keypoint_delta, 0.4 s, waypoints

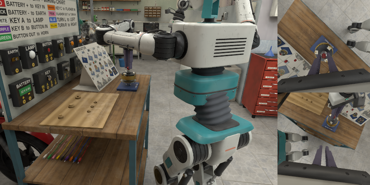R 185 174 1247, -29 96 -5, -19 0 98, 14. L -63 300 1252, 0 100 0, 69 0 -72, 26. Base. Camera 1264, 0 36 93, 100 -1 0

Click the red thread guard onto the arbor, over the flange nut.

R500500500 L500489501499501499499501499 B500500500
